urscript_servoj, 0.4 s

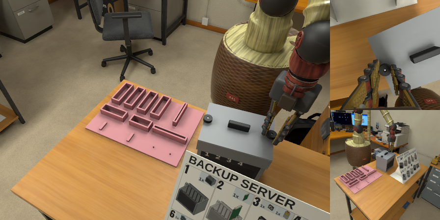R joints -27 3 32 102 0 42 26, 467 229 208, 0 0 -100, 1 -100 0, 24. Torso joints 251. Camera 991 269 737, -54 -43 -72, -64 77 2
servoj([-0.4775, 0.0608, 0.5538, 1.7827, 0.0071, 0.7363, 0.4581])
rq_move(209)
set_torso([0.251])

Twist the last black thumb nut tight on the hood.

servoj([-0.4779, 0.0578, 0.5539, 1.7835, 0.0019, 0.7372, 1.3639])
rq_move(223)
